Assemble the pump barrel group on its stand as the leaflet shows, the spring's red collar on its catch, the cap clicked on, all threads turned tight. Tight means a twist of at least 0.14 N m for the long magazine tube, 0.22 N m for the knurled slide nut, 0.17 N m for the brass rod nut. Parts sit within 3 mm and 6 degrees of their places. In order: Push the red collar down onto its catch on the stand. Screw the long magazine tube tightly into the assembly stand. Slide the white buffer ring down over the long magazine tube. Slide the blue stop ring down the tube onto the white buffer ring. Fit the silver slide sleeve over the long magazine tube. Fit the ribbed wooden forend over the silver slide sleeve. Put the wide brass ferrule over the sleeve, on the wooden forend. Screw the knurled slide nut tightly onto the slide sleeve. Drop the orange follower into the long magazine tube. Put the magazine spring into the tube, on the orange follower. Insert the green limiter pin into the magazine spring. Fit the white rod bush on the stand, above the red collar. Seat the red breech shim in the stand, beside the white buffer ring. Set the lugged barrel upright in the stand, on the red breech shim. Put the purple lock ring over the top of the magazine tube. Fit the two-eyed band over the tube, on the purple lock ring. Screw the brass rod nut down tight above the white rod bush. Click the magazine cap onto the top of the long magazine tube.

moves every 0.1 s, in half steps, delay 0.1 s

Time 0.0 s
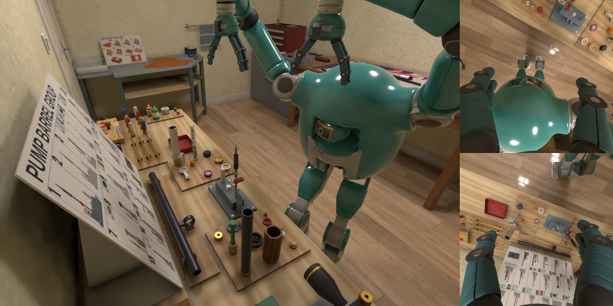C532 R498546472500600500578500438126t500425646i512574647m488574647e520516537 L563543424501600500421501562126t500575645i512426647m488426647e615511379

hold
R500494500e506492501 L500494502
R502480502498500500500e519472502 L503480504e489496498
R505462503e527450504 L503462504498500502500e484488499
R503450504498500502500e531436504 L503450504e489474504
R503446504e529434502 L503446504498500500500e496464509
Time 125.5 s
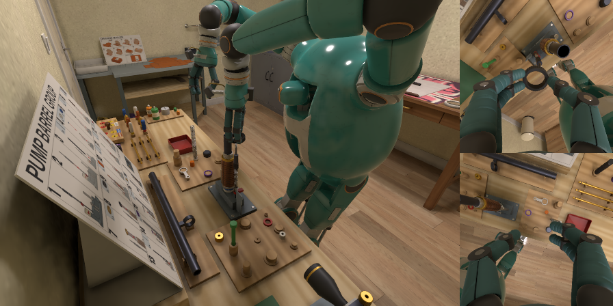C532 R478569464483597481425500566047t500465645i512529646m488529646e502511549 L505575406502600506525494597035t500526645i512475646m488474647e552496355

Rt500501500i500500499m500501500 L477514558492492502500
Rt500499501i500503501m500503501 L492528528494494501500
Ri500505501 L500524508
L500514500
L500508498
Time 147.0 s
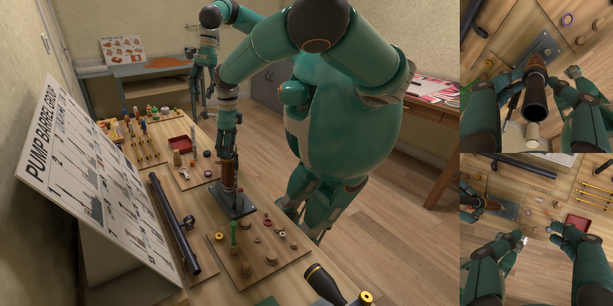C532 R478568464483597481425500566045t500468646i512530647m488530647e502511549 L501600417500600499535500594037t500527645i512473646m488473646e537505364

L500500498500604500500t500486496i500512497m500512497e500516488
L500500498500606500500t500486496i500512497
L500500498498604500500
L500500498498604500500e500516488
L500500498500606500500
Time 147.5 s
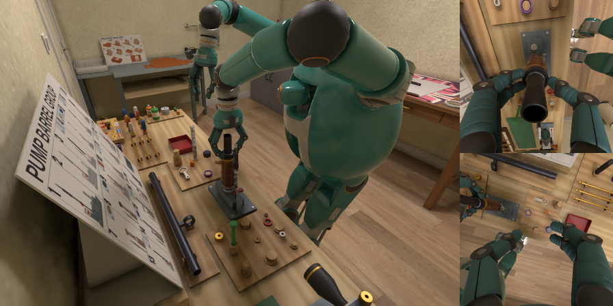C532 R478568464483597481425500566045t500468646i512530647m488530647e502511549 L501600416500600499599500516035t500526645i512474646m488474646e537511360

L500500498500606500500e500514490
L498500498498606500500
L498500500498600500500t500489497i500509498m500508498
L500500500500564500500t500496499i500503499m500503499
L500500498500516500500t500501500i500499500m500499500
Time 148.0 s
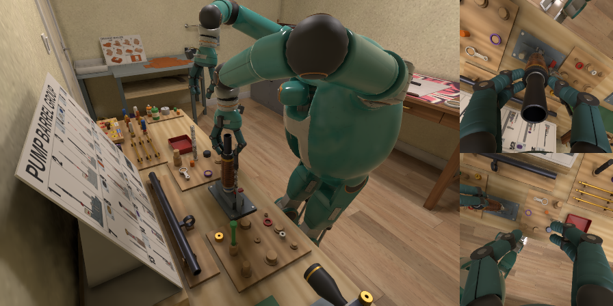C532 R478568464483597481425500566045t500468646i512530647m488530647e502511549 L501601416500600499576499435036t500527645i512474646m488474646e537515357

L500500500500460500500t500502500i500498500m500498500e501488506
L500500502500416500500
L500500502502398500500
L502500502502394500500e502482510
L500500500500394500500
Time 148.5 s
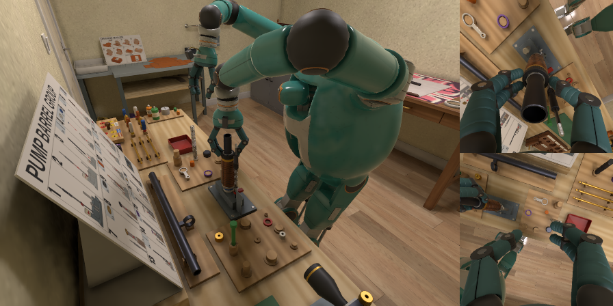C532 R478568464483597481425500566045t500468646i512530647m488530647e502511549 L501601416500600500600500499040t500529645i512472646m488472646e537511359

L500500502500396500500
L500500502502396500500e502482510
L500500502502394500500
L500500502500394500500
L500500500500402500500t500497500i500504500m500503500e501482514
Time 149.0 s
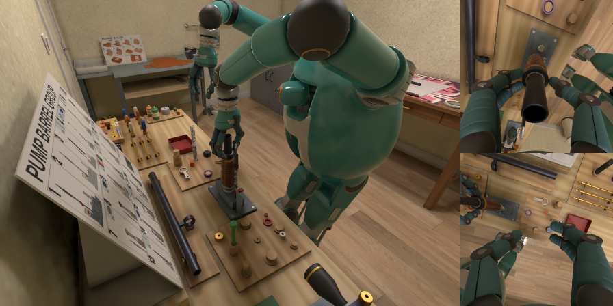C532 R478568464483597481425500566045t500468646i512530647m488530647e502511549 L501601417501600500555500583040t500529645i512471646m488472646e537507362

L500500500500438500500i500502500m500502500
L500500500500484500500t500492498i500506499m500506499
L500500500500538500500t500486496i500510498m500510498
L500500500500582500500i500511497
L500500498500602500500t500486496i500513497m500511497e500516488
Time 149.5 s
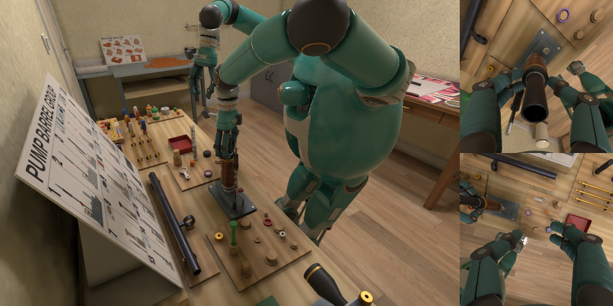C532 R478568464483597481425500566045t500468646i512530647m488530647e502511549 L501601417500600500558500581035t500526645i512473646m488474646e537507362

L502500498500606500500t500486496m500511497
L500500498498606500500
L500500498498606500500t500485496e500514490
L500500498500604500500
L500500500500606500500
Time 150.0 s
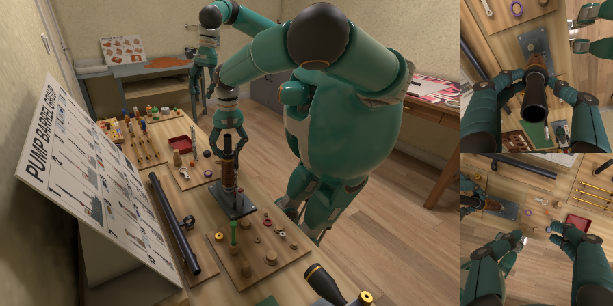C532 R478568464483597481425500566045t500468646i512530647m488530647e502511549 L501601416500600500600500496035t500526645i512473646m488474646e537512359

L498500498500606500500e498514492
L498500498500598500500t500487496i500512497m500510498
L500500500498562500500
Li500511497
L500500500500504500500t500488496
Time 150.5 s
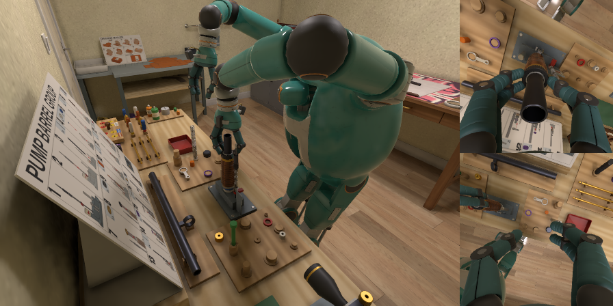C532 R478568464483597481425500566045t500468646i512530647m488530647e502511549 L501601416500600499575499434035t500526645i512473646m488474646e537514358

Lm500509498
hold
Lt500491497i500508498m500507498
Lt500497499i500503499m500502499
L500500500500494500500t500501500i500499500m500499500
L500500500500458500500t500502500i500498500m500498500
L500500500500418500500i500498500e502484508
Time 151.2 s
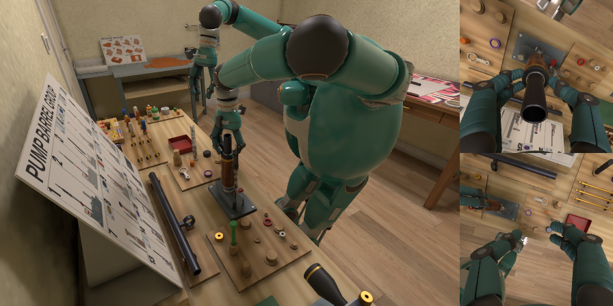C532 R478568464483597481425500566045t500468646i512530647m488530647e502511549 L501601416500600499579499439038t500527645i512472646m488473646e537514358

L502500502502398500500m500499500
L502500502502394500500
L500500502500394500500i500501500e500482510
L500500502500396500500i500501500
L500500502500396500500t500501500
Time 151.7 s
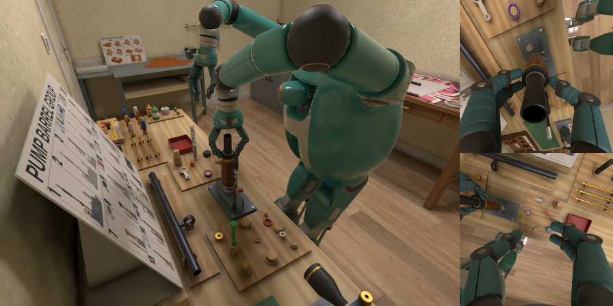C532 R478569464483597481425500566045t500468646i512530647m488530647e502511549 L501601416500600499596500528040t500529645i512471646m488472646e537510360

L500500502500394500500e502480512
L500500500502394500500
L500500500502402500500t500497500i500504500m500504500e503480514
L500500500500436500500i500503500m500502500
L500498500500482500500t500492498i500506499m500506499
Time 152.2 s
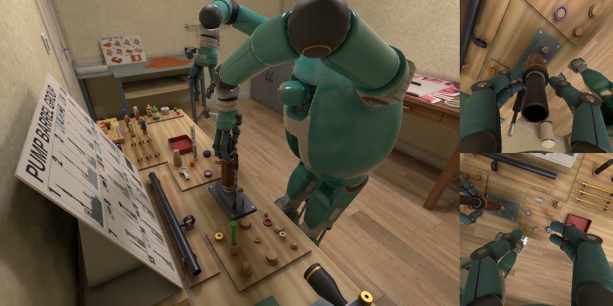C532 R478568464483597481425500566045t500468646i512530647m488530647e502511549 L501601417500600500535500594039t500528645i512472647m488473646e537505364

L500500500500538500500t500487496i500510497m500509497
L500500500498584500500t500486496i500511497m500510497
L500500500498604500500t500485496i500513497m500511497e500516488
L500500498500604500500i500512497
L500500498500606500500t500486496
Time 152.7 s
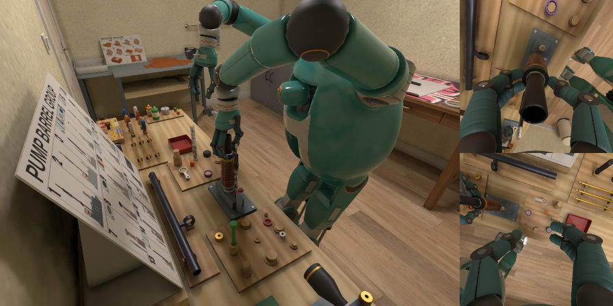C532 R478568464483597481425500566045t500468646i512530647m488530647e502510549 L501601417500600499580500560035t500526645i512473646m488475646e537509361

L500500498500606500500e500514490
L500498498498606500500
L500500500498604500500
L498500500500606500500e498514492
L498498498500600500500
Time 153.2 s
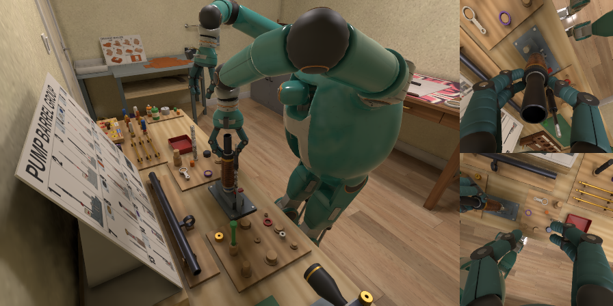C532 R478568464483597481425500566045t500468646i512530647m488530647e502511549 L501601416500600499594499466035t500526645i512473646m488475646e537513358

L500498500500560500500
L500500500500522500500
hold
hold
Lt500489497i500509498m500508498
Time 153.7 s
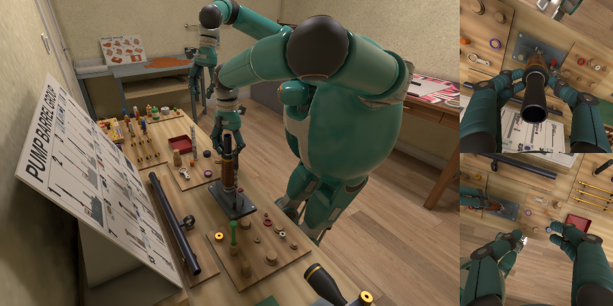C532 R478568464483597481425500566045t500468646i512530647m488530647e502511549 L501601416500600500575500434035t500526645i512473646m488475646e537515358

L500500500500494500500t500496499i500503499m500503499
L500498500500458500500t500501500i500499500m500499500
L502500502500418500500t500502500i500498500m500498500e501486506
L502500502500398500500
L502500502500394500500e502482510
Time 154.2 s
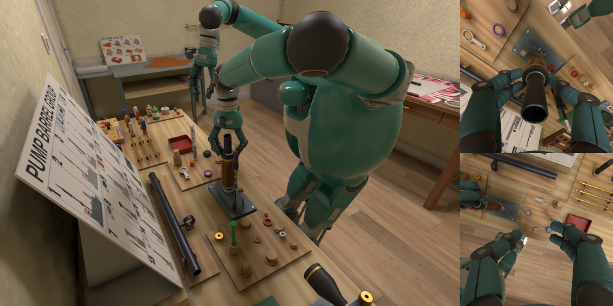C532 R478568464483597481425500566045t500468646i512530647m488530647e502511549 L501601416500600499595500470039t500528645i512472646m488473646e537513358

L500500502502394500500
L500500502502394500500e502482510
L500502500500394500500
L500500500500396500500
L500498502500396500500e501480514
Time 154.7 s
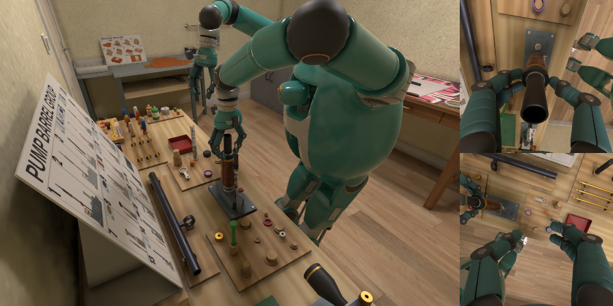C532 R478568464483597481425500566045t500468646i512530647m488530647e502511549 L501601417500600500571500571040t500529645i512471646m488472646e537508361

L500500502500402500500t500497500i500504500m500503500
L498500500500436500500t500496500i500505500
L500500500500476500500t500501500m500504500
L500500500t500493498i500504499m500504499
L500500500500506500500t500485495i500510497m500510497
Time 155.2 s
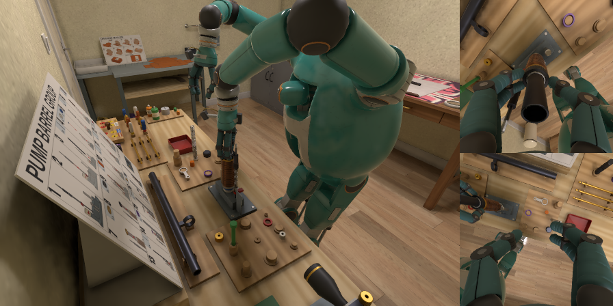C532 R478568464483597481425500566045t500468646i512530647m488530647e502511549 L501601417500600499529501596037t500528645i512474647m488474646e537506363

L500500500500540500500t500477492i500515495m500514496
L500500500500574500500t500479493m500514496e500510492
L500500498500588500500t500479493i500517495m500516496
L500498498500592500500
L500500498500592500500e500514488
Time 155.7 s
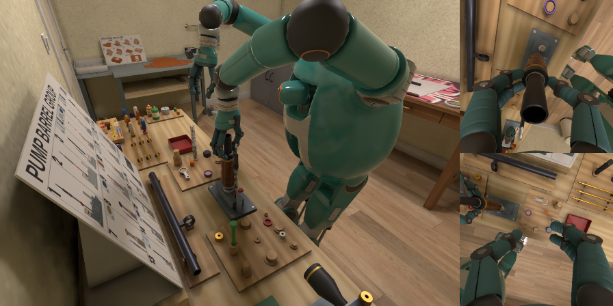C532 R478568464483597481425500566045t500468646i512530647m488530647e502511549 L501601417500600499580500560034t500526645i512474646m488475646e537509361

L500500498500590500500
L500500500498582500500
L500500500500572500500
L500500500500566500500e501506496
L500498498500566500500
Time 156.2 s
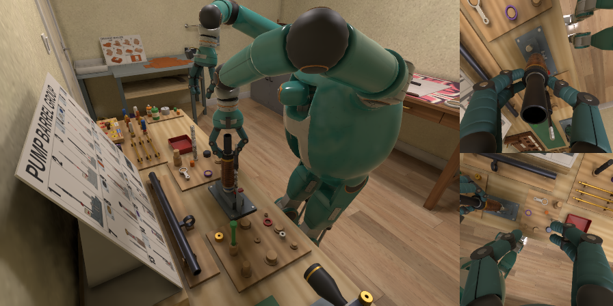C532 R478568464483597481425500566045t500468646i512530647m488530647e502511549 L501601416500600500600500491034t500526645i512474646m488475646e537512359

L500500500500566500500
L500500500500560500500
L500498500500538500500
hold
L500500502500504500500
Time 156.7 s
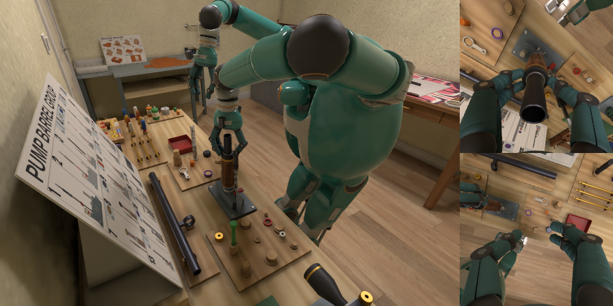C532 R478568464483597481425500566045t500468646i512530647m488530647e502511549 L501601416500600500588500452034t500526645i512474646m488475646e537514357

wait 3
Lt500489497i500509498m500508498
Lt500500501i500501500m500501500
Lt500501500i500498500m500499500
L500500500t500502500i500497500m500497500
Lt500502499i500497500m500497500
hold
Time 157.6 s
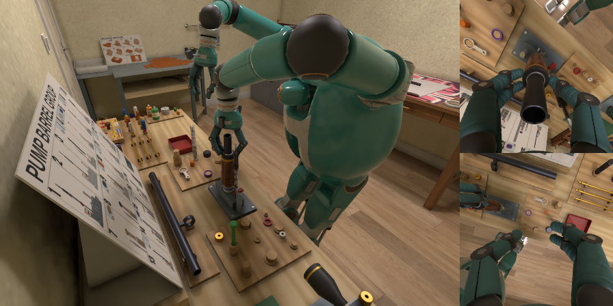C532 R478568464483597481425500566045t500468646i512530647m488530647e502511549 L501601416500600500587500451041t500529645i512471647m488471646e537514358

Li500499500
Lt500501500m500499500
Lt500501500m500499500
Lt500502501
Lm500499500
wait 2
R493522495502500500500t500509500i500492500m500491500 L506478509
R484548491504502499500t500503500i500498500m500498500 L510458518e506470511
R473570489507504496500t500509497i500492498m500492498 L513446524
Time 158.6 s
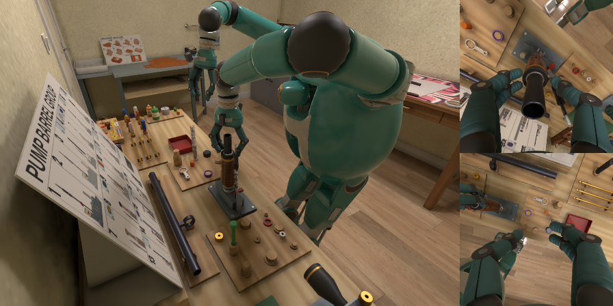C532 R476573463483597482425499566036t500473646i512526647m488525647e500513547 L502596418500600500587500451045t500532646i512470647m488470646e538511358

R468586486509506494500t500505500i500495500m500494500 L514442526500498500500
R466594483507506494500m500495500 L515438523500484502500
R466594483507506496500i500497501m500497501 L516434519503466505500
R467592487507506496500t500503499i500497499m500497499 L521438504506448507500e537454492
R469594488507506494500t500512496i500491497m500490497e479546459 L523444485508434507500
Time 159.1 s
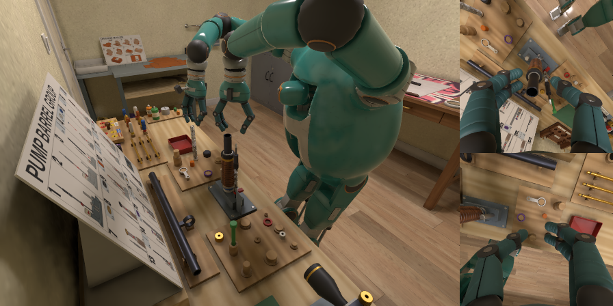C532 R467598459488599491429498570025t500478645i512521646m488520647e493525536 L506579423496600501596504474045t500532646i512470647m488470646e543501360

R470596494505506495500t500503499i500498499m500497499e484548464 L526454468508428507500
R472596502505506493500t500507498i500494499m500494499e488552470 L526464456505428505500
R476592511506508491500t500495503i500503502m500505502 L525474452505428505500
R484594522508510490500t500495502 L524482450507426505500
R497570523507510492500t500495502m500505501 L524486448508428507500
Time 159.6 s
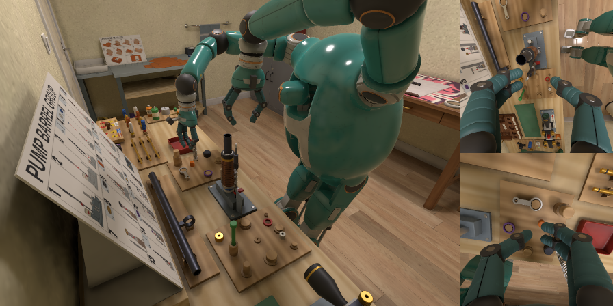C532 R461624461496600498434499575018t500482645i512518646m488517646e489539528 L513570412489599502591510541045t500532646i512470647m488470646e559495350

R508544521505508493500 L525490444508428507500
R511520512 L526492439508428507500e566502464
R505508505502502498500 L527496433509428506500e570508465
L528496429509428506500
L528500421509428506500
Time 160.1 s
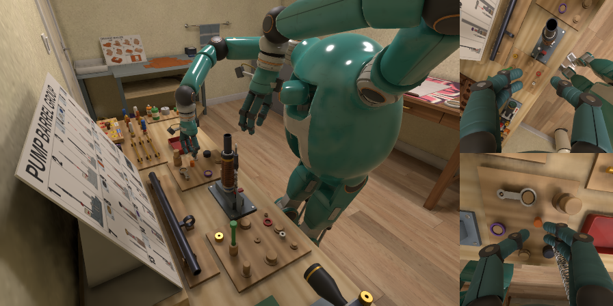C532 R462631464500600501437499577022t500480645i512519647m488519646e489543528 L519568397482598500550509586045t500532646i512470647m488470646e574496341

L529498416510428508500
L529500416512432508500
L524500430509444506500
L518500447507460505500
L508500472503478504500
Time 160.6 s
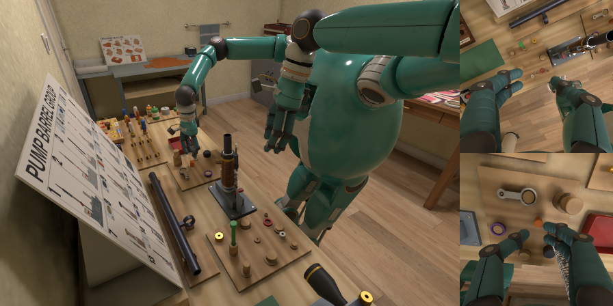C532 R462630464500600501437499577022t500480645i512519647m488519646e489543528 L527568375476597497489501599045t500532646i512470647m488470646e599510330

L504500489500490500500
hold
L500498500500500500500
hold
L500500500
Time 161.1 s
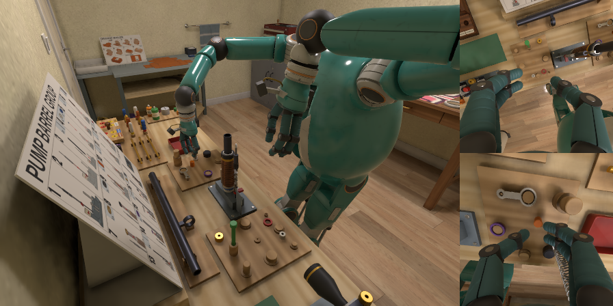C532 R462630464500600501437499577022t500480645i512519647m488519646e489543528 L528568374476597496484500599045t500532646i512470647m488470646e600511330

R500504500
R502520500
R502536500
R502540500
R500534500
